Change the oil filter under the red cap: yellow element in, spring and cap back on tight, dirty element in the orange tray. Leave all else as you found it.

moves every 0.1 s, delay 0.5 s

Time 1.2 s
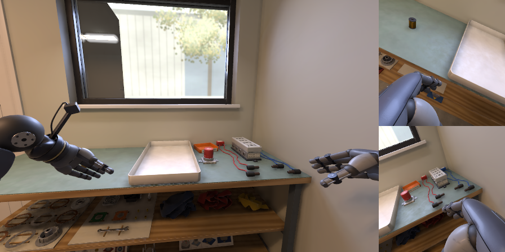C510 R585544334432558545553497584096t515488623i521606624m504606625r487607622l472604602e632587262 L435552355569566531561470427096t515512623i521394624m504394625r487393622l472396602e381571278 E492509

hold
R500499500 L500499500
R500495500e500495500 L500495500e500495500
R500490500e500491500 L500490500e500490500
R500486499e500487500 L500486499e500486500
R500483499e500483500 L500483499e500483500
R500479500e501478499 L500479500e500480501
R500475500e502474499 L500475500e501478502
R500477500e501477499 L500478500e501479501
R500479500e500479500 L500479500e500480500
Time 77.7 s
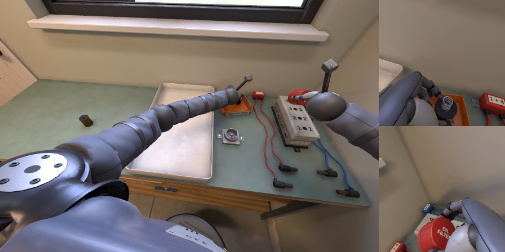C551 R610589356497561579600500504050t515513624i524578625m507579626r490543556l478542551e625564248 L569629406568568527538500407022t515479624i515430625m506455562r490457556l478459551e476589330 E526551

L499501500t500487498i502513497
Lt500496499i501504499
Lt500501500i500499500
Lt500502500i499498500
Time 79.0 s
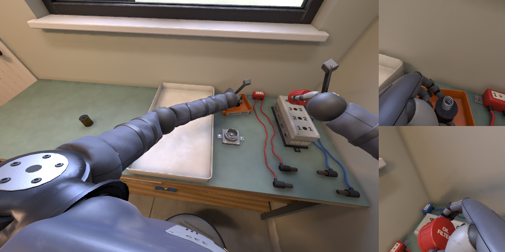C551 R610589356497561579600500504050t515513624i524578625m507579626r490543556l478542551e625564248 L569632406568568527538500407035t515488625i514420626m506455565r490458558l478459552e478590328 E526551

L492468496
Rt505535491 L488462495r500500502l501500501
L476464492500499500500r500501501
L463472489500496500500r500501501e459496509
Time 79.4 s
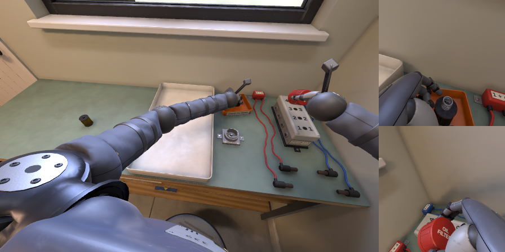C551 R610588356497561579600500504050t515513624i524578625m507579626r490543556l478542551e625564248 L569631406568568527538500407040t515491624i514416626m506456573r490459563l478460557e477589329 E526551

L453485488500494500500r500501501e454500505
L449495487500493500500e453504500
L447500486500493500500
L447501486500493500500
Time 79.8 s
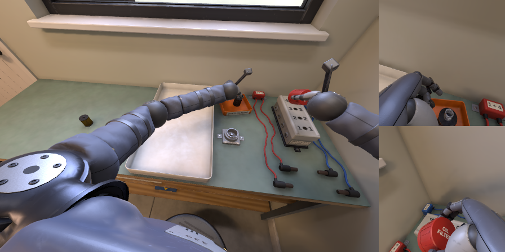C551 R610588356497561579600500505050t516513624i524578625m507579626r490543556l478542551e625564248 L564617404568568528538500408040t515491624i514416626m506457574r490459565l479461559e470587333 E526551

Rt502534491 L446501486500493500500
L446501486499493500500e455498490
L446501486499492500500e456494489
L447501486500492500500e457493487
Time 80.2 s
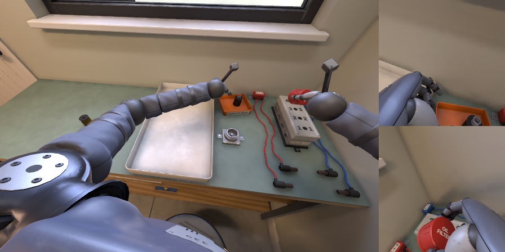C551 R610588356497561579600500505050t516513624i524578625m507578626r490543556l478542551e625564248 L544611399565568534547500412040t515491624i514416626m506457574r490460566l479460559e451587335 E526551

L447501486500493500500e457492484
L447501486500493500500e457488482
L446500486500492500500
L447500486500492500500
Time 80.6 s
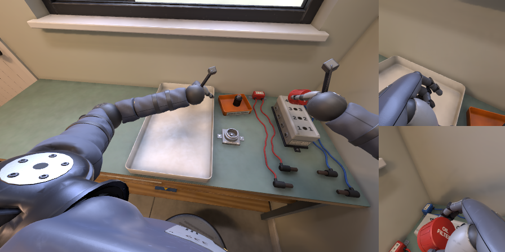C551 R610588356496561579600500505050t516513624i524578625m507579626r490543556l478542551e625564248 L520612393561568541556500417040t515491624i514416626m506457574r490460566l479460559e430588331 E526551

L447501486500493500500
L447500487500493500500
L448500487499492501500
L448500486499492501500
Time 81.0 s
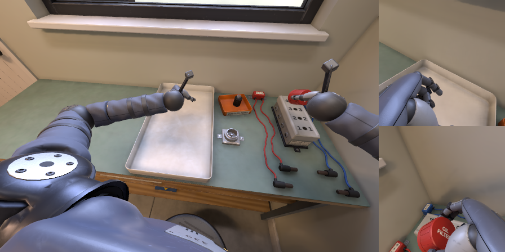C551 R610589356496561579600500505050t516513624i524578625m507579626r490543556l478542551e625564248 L496612388556568548565500424040t515491624i514416626m506457574r490460566l479460559e411584325 E526551

L447500486500493500500
L447499486500493500500
L448499486500492500500
Rt501534491 L449500487500493500500
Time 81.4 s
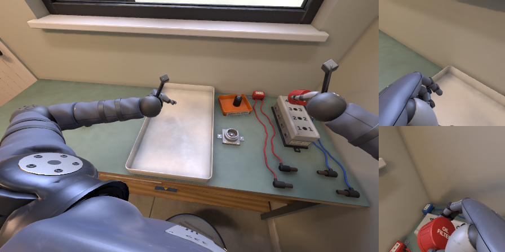C551 R610589356496561579600500505050t516513624i524578625m507579626r490543556l478542551e625564248 L472612382550568554573500432040t515491624i514416626m506457574r490460566l479460559e394575314 E526551

L456500489500494500500e491462478
L464500491500495500500e494478480
L468500492500495500500e492488478
L462499490500494501500e489491470
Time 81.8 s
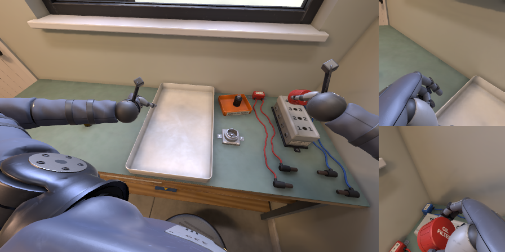C551 R610589356497561579600500505050t516513624i524578625m507579626r490543556l478542551e625564248 L449612376543568559581500441040t515491624i514416626m506457574r490460566l479460559e381557303 E526551

L453500487499493501500e489491463
L448500486499493500500e490493458
L447500486500493500500e492495458
L447500486500492500500e494500458
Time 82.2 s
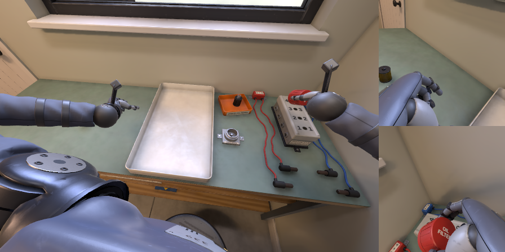C551 R610588356497561579600500505050t514514624i524578625m507579626r490543556l478542551e625564248 L430612372538568563586500448040t515491624i514416626m506457574r490460566l479460559e376541293 E526551

L447500486500492500500e495506456
Rt504534491m499482495 L447500486500493500500e497510456
L448500486500493501500e499514460
L450500487500493501500e501518464
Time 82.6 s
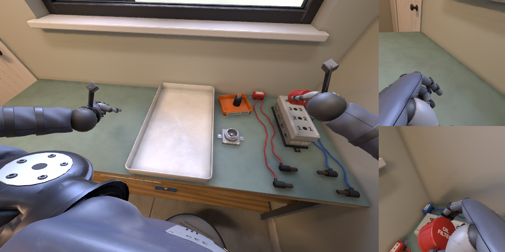C551 R610588356496561579600500505050t514514624i524578625m507579626r490543556l478542551e625564248 L409611367532568566590500457040t515491624i514416626m506457574r490460566l479460559e372537278 E526551

L452500488500493500500e502520466
L457504491500493500500e502522475
L464510494500494500500e502518490
Re501500500 L478517499
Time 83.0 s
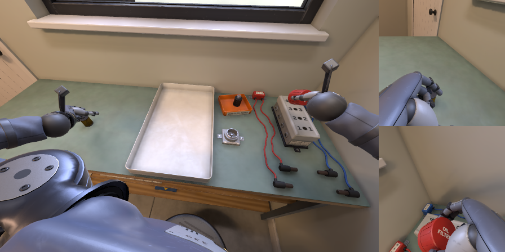C551 R610588356497561579600500505050t514514624i524578625m506579626r490543556l478542551e625564248 L386612361524568569595500467040t515491624i514416626m506457574r490460566l479460559e370539259 E526551

L492519505
L500514506
hold
hold
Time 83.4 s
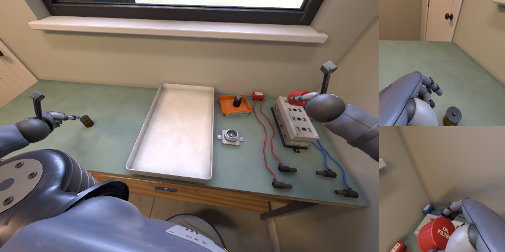C551 R610589357497561579600500504050t515514624i523578625m506579626r490543556l478542551e625564248 L365614357517568572597500477040t515491624i514416626m506457574r490460566l479460559e371549245 E526551

hold
hold
L503506505
L506513510500499500500e499515510
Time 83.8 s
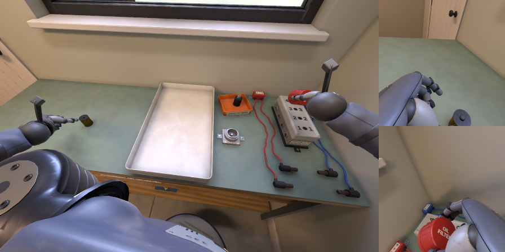C551 R610588356497561579600500504050t515514624i523578625m506579626r490543556l478542551e625563248 L362620358516568572598500479040t515491624i514415626m506457574r490460566l479460559e370553246 E526551

L508517514e500524513
L508519516e500521517
L506518516499500500500e500515521
L505516515e500510521
